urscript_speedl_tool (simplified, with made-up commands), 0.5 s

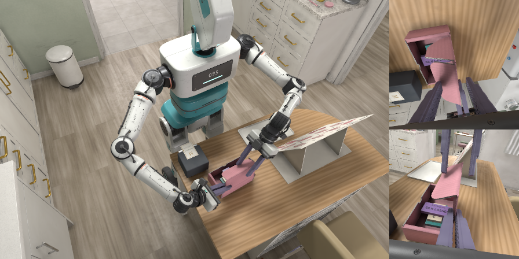R 155 1075 479, 73 50 48, 55 -1 -83, 6. L 224 1008 533, -42 85 -33, 52 -8 -85, 55. Base. Camera 1183, 1 81 59, 100 -1 0

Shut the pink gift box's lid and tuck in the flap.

right: speedl(in_tool([0.001, -0.008, 0.000, -0.06, 0.00, 0.03]), a=5)
right: rq_move(168)
left: speedl(in_tool([0.000, -0.016, 0.001, 0.00, 0.00, 0.00]), a=5)
left: rq_move(171)
set_base([0.000, 0.000, 0.000])
